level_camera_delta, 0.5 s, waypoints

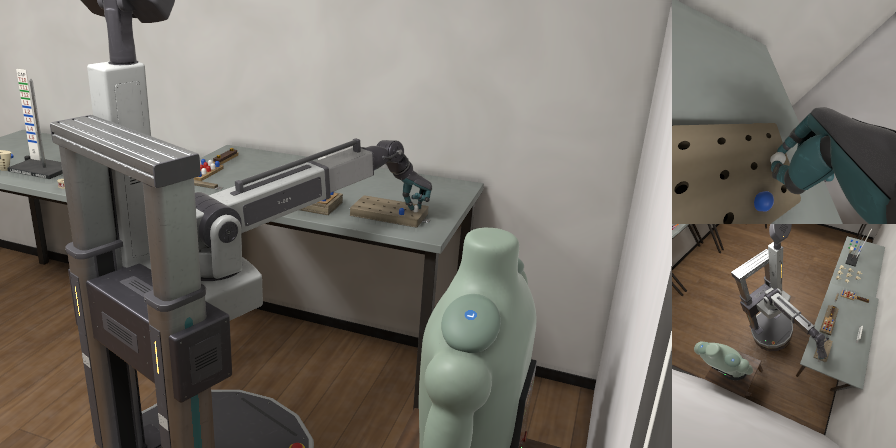R 272 846 2101, 0 100 0, 93 0 37, 0, tips 15 34 121, 17 60 122, 6 33 79, -8 29 71, -17 30 62. Base. Camera 1673, 1 40 92, 100 -2 0

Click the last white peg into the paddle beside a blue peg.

R460450510499500501500t502515495i502484495m501499493r500499493l501500496 B500500500
